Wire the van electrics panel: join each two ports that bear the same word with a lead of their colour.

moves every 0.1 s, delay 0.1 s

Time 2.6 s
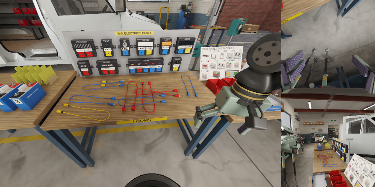C540 R567578302500600500596500473120e583544218 E516540

hold
R500497500
R500490500e500491500
R500482500e500482500
R500479500e500478500
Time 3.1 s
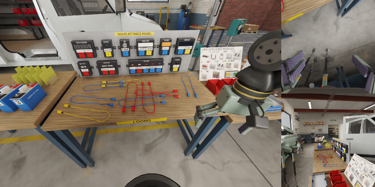C540 R566577302500600500596500473120e583544218 E516540

R500480500e500479500
R500485500e500483499
R500492500
hold
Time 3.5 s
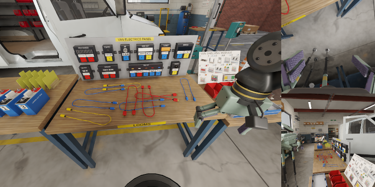C540 R567578302500600500596500473120e583544218 E516540

hold
hold
hold
Re504505502
Re510514507
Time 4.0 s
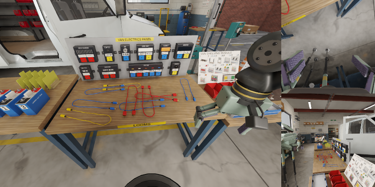C540 R567577302500600500596500473120e583544218 E516540

Re514521511
Re511518510
hold
hold
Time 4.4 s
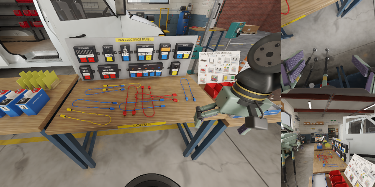C540 R567578302500600500596500473120e588551221 E516540

hold
hold
B502499501
B507495506
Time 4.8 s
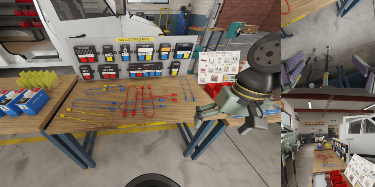C540 R567578302500600500596500473120e588551221 E516540

B516489513
B526483521
B535478526
B542474532
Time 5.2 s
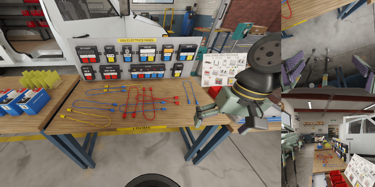C540 R567577302500600500596500473120e586551219 E516540

B547470536
B551467540
B554466542
B557465544
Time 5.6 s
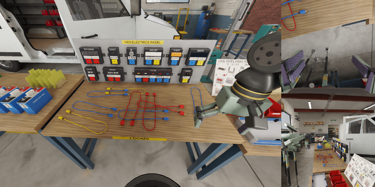C540 R566578302500600500596500473120e585551218 E516540

B556466544
B553467541
B549470538
B544472535
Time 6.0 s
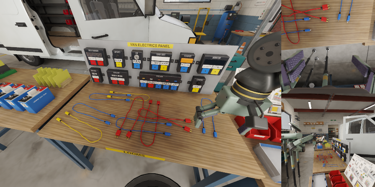C540 R567578302500600500596500473120e586551218 E516540

B538476530
B530481523
B522486517
B512491510
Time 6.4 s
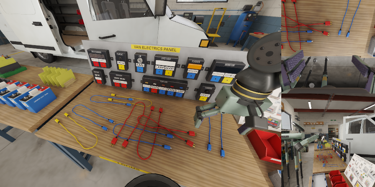C540 R566578302500600500596500473120e587551220 E516540

hold
hold
hold
hold
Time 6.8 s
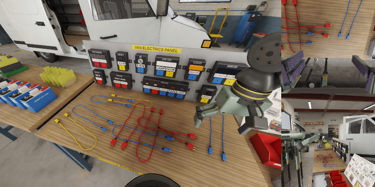C540 R567577302500600500596500473120e588551222 E516540

hold
hold
hold
E492507
E478519
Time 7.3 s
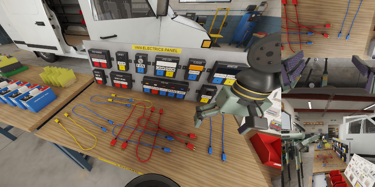C540 R566577302500600500596500473120e588551222 E516540

E468528
E472524
hold
hold
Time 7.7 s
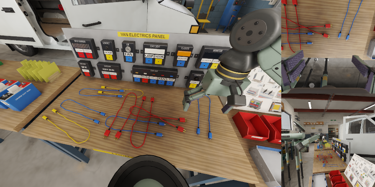C545 R558576310500600500599500484120e589549232 E509545

hold
hold
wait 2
R489502507500498500460e497489504
R477504515501496500460e497485514
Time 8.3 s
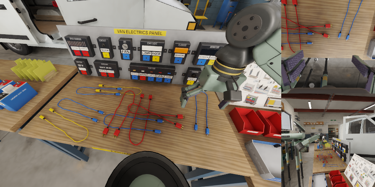C546 R557576311500600500599500485120e589549234 E508546

R466506522501493500460e499487528
R459508527502490500460e500490538
R453508531502487500460e498489546
R450508533503485500460e495489551
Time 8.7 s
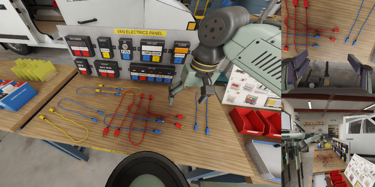C546 R546578318500600501600500493104e588543245 E508546

R449509534503484501460e492491553
R449509534503483501460e491500559
R449509534504481501464
R448509534504480502500e487514563
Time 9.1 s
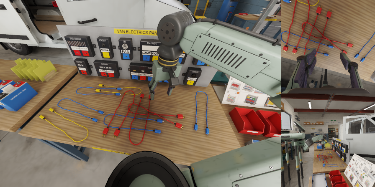C546 R522582334500600505598500519063e584539269 E508546

R449509533504480502500e483520564
R450509534504479502500e478516557
R450509534503479502500e473510550
R450509533503479503500e470508545
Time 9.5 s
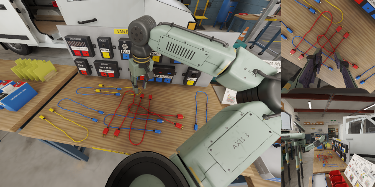C546 R499586349495600509588500548036e576545296 E508546

R449509534504478503500e468510543
R450509535504478503500e466512540
R451509534503479503500e464512537
R450509535503479503500e461513535
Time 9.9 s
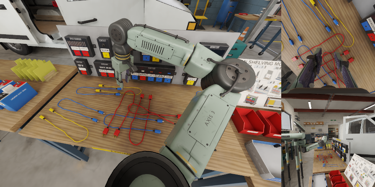C546 R480589362490599510571500571036e561549315 E508546

R450509534503481504500e459514532
R449509535502481504500e456514529
R449510536502481503500e451513527
R450511535502483503500e450513523
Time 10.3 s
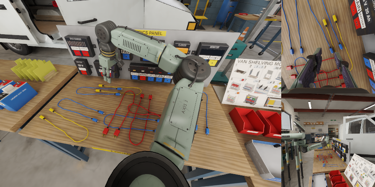C546 R455594378482598507543501590036e542554330 E508546

R451516534502484503500e450517519
R455522532502486503500e452519515
R466533524502488502500e465521510
R478539516502491502500e479521507
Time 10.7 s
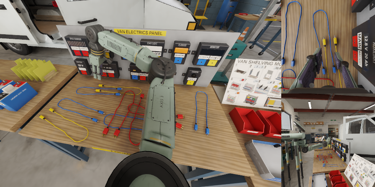C546 R434600392477597504520501598036e520561338 E508546

R490536509501494502500
R498528504501497501500
R501515501
R501505500
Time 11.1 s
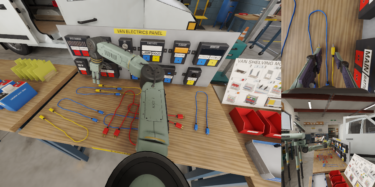C546 R428615397475597502510500600036e514569340 E508546

hold
hold
R502506505500500500486
R504512510
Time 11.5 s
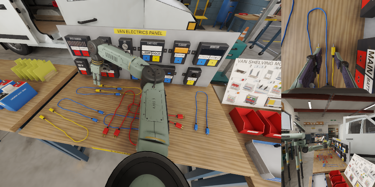C546 R428616397475597503510500600036e515570341 E508546

R504518511
R503520509
R502518505500501500500
R501513502e503504499
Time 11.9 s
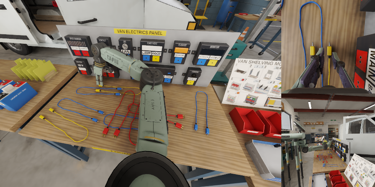C546 R430623401475597502510500600022e513574341 E508546

R500509500
R500506500
hold
R500501500
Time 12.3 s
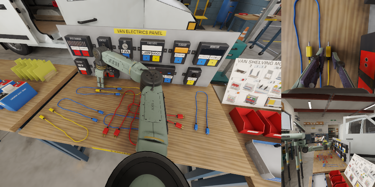C546 R430628401475597503511500599022e514575341 E508546

R500500500500500500478
hold
hold
hold
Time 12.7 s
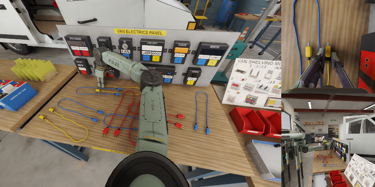C546 R430628401475597503511500599017e514576341 E508546

hold
hold
hold
hold
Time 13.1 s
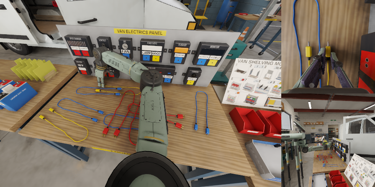C546 R430628401475597503511500599013e514576341 E508546

R500487500
R500472499500501500500
R499460493500504500500e502478498
R499456485500507500500e508473496
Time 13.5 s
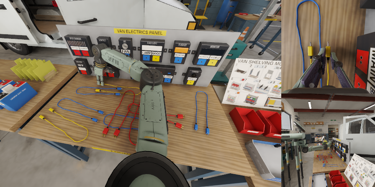C546 R430622401474597503511500599013e514573341 E508546

R502466468500510500500
R510481455500511500500
R530492461499512500500e548492488
R550497474498514500500e555494483
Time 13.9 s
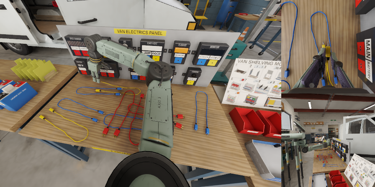C546 R430608391475597507523499597013e523564338 E508546

R562499486498515500500e558498478
R563499492499516500500e553497475
R562498495499516500500e548497473
R564498495499517500500e546498470
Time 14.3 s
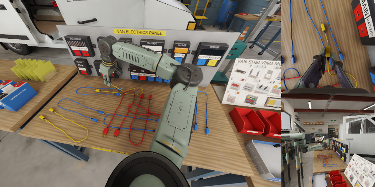C546 R455606381477596513546500589013e547562329 E508546

R564499495499518500500e544499467
R565499495499519499500e540497465
R563498495499519499500e535498465
R563498496500519500500e533499463
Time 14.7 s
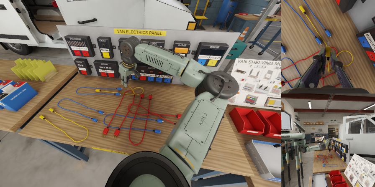C546 R483606379481596518568500573013e567561315 E508546

R562498496500518500500e529499463
R562498495499518499500e525499464
R562498495499519499500e522498464
R564498495500519500500e519499465
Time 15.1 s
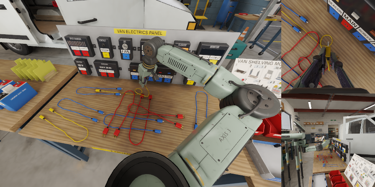C546 R510604377486597522586500551013e580561298 E508546

R562498496500518500500e516500467
R562498496500517499500e513500469
R563498496500517499500e511499470
R562498495500516500500e509500473
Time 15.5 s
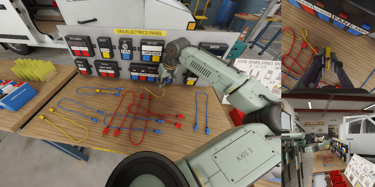C546 R539604375493597525597500525013e588561283 E508546

R563498495500515499500e507500477
R562498496500514499500e506502479
R562500497500513500500e504501484
R561504500500512500500e503503489
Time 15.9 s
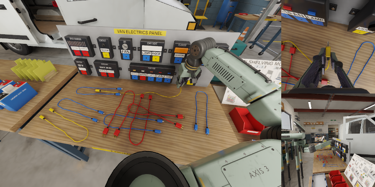C546 R566603373499597526600500503013e592562272 E508546

R546514507500510499500e501506501
R531525514500507499500
R514527516500504499500
R504523512
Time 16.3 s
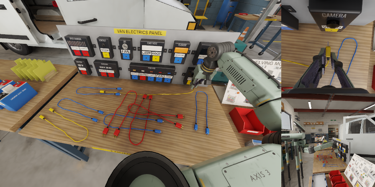C546 R586607374502597525599501488013e592565271 E508546

R500513507
hold
R499500500
hold
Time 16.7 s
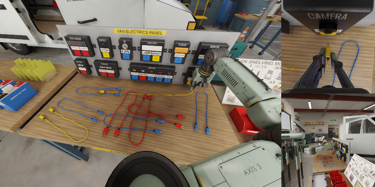C546 R588615378503597525599500486013e592568274 E508546

hold
hold
R501500505
R502500511500501500500
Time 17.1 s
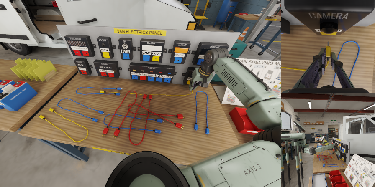C546 R588615378503597525599500486013e592569274 E508546

R502500512
R502500510500501499500
R501499509e497496507
R501500508
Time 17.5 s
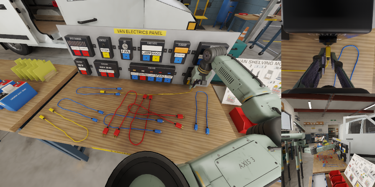C546 R589615383504597525599500485013e591569278 E508546

R501500507501500500500
R502502508
R502502509502500500500
R502502509
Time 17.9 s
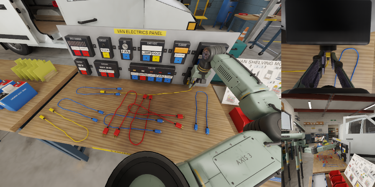C546 R589614386504597525599500485013e590568281 E508546

R502502511
R502502513
R502502510503500499500
hold
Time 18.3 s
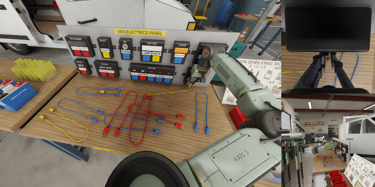C546 R590615388503597524599500485013e589569284 E508546

hold
R501501505502500499500
R501500502501500499511
R500500501
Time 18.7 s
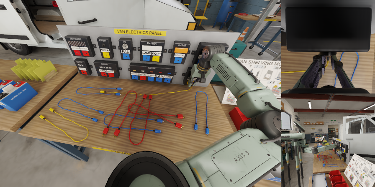C546 R590615388504597525599500485013e589569283 E508546

R500500501501500500500
hold
hold
hold
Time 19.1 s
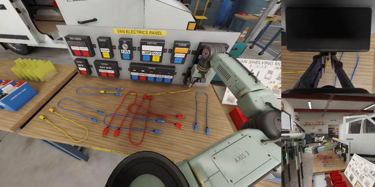C546 R590614387504597525599500485013e589568283 E508546

hold
hold
R500498499500500500512
R499489495
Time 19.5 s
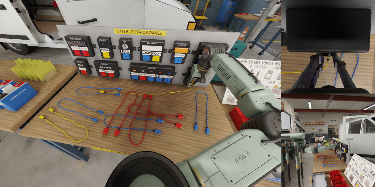C546 R590614387504597525599500485025e589569283 E508546

R498478489e501485490
R494473476500498500500
R487475467500495500500
R469484473500491500500
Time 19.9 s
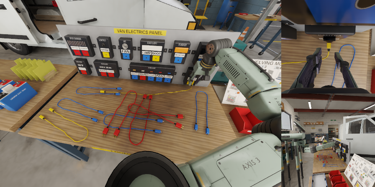C546 R588605380504597526599500487037e590564277 E508546

R451491485500488500500e501493492
R441496495499486500500e498494505
R439499501499485501500e496498515
R440501504499483501500e494500521
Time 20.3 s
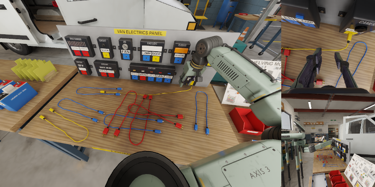C546 R566602374499597526600499505037e591561272 E508546

R441500505500482501500e493501523
R439500505500481501500e491500526
R442501505500481500500e490501527
R442501505500480500500e488502529
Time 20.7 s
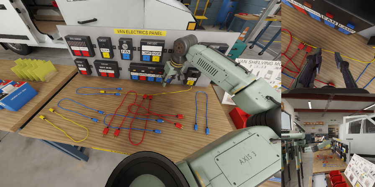C546 R540602376492597524595500532037e588561282 E508546

R441500505500479501500e485502532
R442500504500480501500e483501532
R443500504500480501500e481502533
R441500505500479500500e477503536
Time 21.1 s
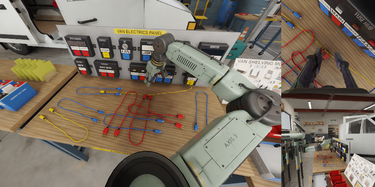C546 R514602378485597521580500559037e582561296 E508546

R442500506500479500500e474500535
R443500505500480501500e471500534
R441499505500480501500e468501534
R442500505501481500500e465501533
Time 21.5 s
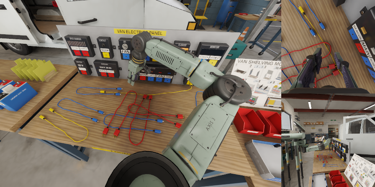C546 R489602380479597514558500581037e570561312 E508546

R441500505501481500500e462502532
R441500505500482501500e459502530
R440501505500483501500e456501528
R441503505501485500500e454502525
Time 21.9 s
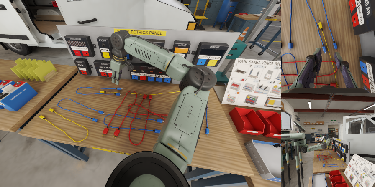C546 R463602383476597508533501595037e553562326 E508546

R445507504501487500500e456505521
R453517504500489501500e462510517
R467526504500492501500e475514511
R483528502501495501500e489515506
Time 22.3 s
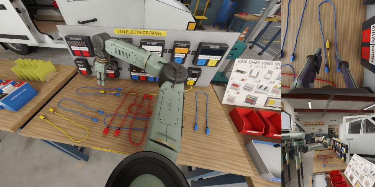C546 R442606384475597503516501599037e533564336 E508546

R495523500501497500500e499513502
R500514500e502506500
Re501502500
hold
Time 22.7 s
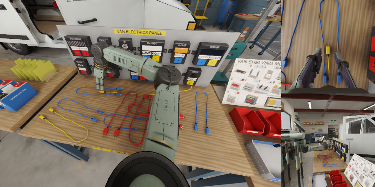C546 R437615385475597502510500600037e530569337 E508546

hold
R501508500500500501507
R501516499
R501520499
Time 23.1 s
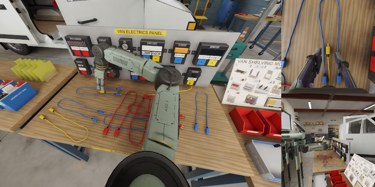C546 R438618385474597502510500600037e530570338 E508546

R501521499
R501519500e502506500
R500514500500501500500
R500508500
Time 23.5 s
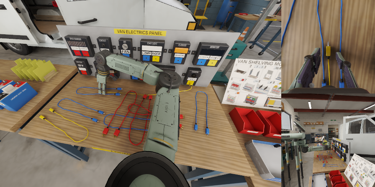C546 R438626384474596502510500600044e532575337 E508546

R500505500
R500503500
hold
hold
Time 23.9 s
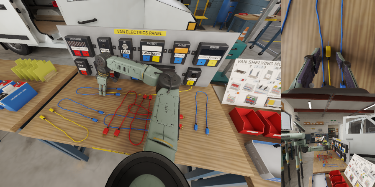C546 R438628384474597503511500599044e532576337 E508546

R500500500500500500460
R500500500500500500460
R500500500500500500460
R500500500500500500460
hold
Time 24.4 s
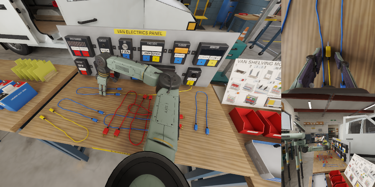C546 R438628384474597503511500599037e532576337 E508546

hold
hold
hold
hold
